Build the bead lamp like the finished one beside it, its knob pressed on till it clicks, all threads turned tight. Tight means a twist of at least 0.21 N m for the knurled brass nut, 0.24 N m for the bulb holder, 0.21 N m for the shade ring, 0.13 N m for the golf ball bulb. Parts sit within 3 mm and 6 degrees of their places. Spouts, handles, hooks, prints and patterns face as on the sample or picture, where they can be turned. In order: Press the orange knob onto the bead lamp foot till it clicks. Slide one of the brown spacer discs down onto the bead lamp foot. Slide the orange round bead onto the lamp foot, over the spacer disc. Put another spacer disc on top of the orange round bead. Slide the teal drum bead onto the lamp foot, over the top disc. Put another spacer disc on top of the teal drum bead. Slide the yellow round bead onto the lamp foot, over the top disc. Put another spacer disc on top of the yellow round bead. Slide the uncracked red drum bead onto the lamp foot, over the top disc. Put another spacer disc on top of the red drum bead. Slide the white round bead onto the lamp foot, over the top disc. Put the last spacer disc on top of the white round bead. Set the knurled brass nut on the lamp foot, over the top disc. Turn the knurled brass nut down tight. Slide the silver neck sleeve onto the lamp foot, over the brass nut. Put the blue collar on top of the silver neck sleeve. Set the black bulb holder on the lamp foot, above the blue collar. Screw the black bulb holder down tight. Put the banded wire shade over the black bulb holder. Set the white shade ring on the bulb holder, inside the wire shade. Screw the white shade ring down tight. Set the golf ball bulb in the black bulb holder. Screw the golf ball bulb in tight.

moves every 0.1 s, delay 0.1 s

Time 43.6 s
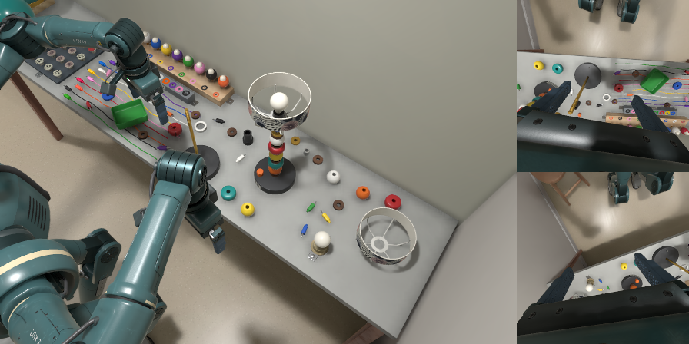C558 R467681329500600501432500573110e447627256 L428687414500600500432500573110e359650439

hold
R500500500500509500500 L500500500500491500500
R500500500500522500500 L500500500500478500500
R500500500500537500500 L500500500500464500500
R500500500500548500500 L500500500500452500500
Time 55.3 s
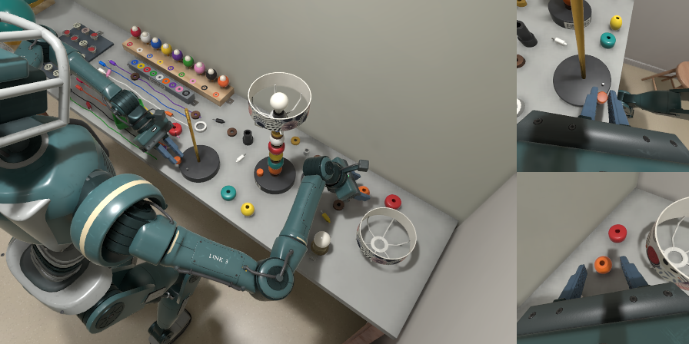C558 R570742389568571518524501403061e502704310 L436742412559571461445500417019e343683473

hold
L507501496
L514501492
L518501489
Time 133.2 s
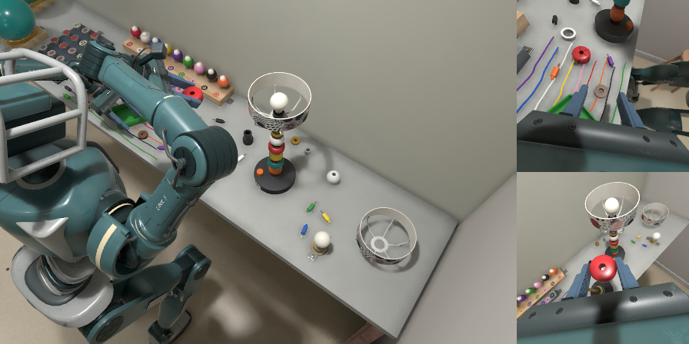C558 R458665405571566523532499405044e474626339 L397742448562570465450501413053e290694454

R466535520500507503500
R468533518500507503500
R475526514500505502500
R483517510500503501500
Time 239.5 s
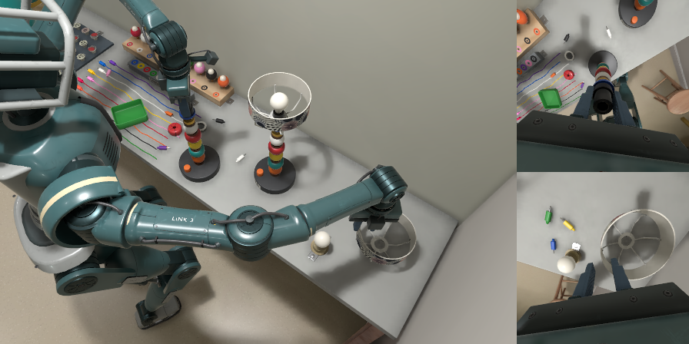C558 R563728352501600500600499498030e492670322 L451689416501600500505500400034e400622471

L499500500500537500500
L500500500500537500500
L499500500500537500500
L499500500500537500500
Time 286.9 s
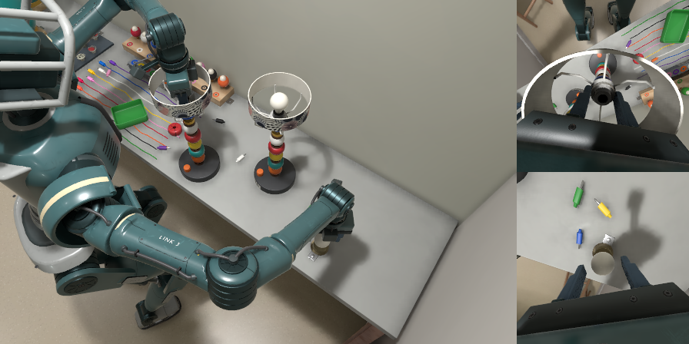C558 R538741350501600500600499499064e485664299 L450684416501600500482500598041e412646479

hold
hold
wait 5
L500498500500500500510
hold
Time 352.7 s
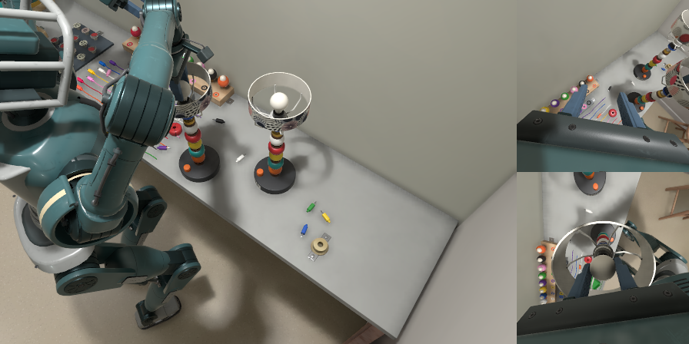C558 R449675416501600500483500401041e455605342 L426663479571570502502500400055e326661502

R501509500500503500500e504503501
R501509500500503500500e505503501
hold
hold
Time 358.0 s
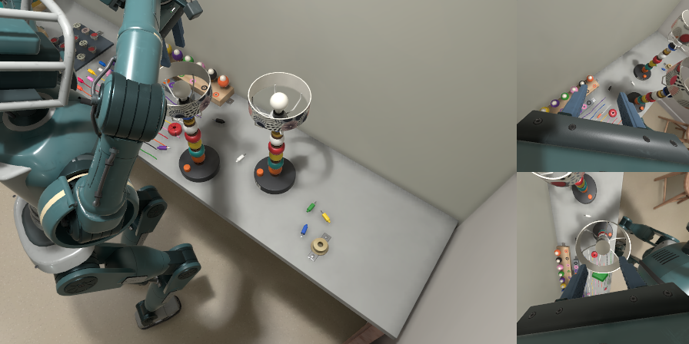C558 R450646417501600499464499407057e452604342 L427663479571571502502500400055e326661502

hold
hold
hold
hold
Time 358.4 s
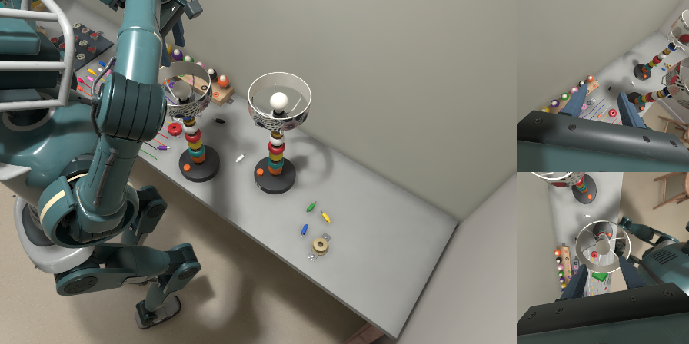C558 R450646417501600499464499407057e452604342 L427663479571571502502500400055e326661502

hold
hold
hold
hold
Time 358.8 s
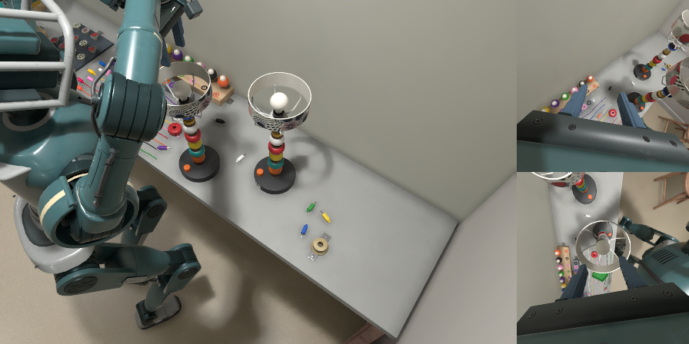C558 R450646417501600499464499407057e452604342 L427663479571571502502500400055e326661502

done
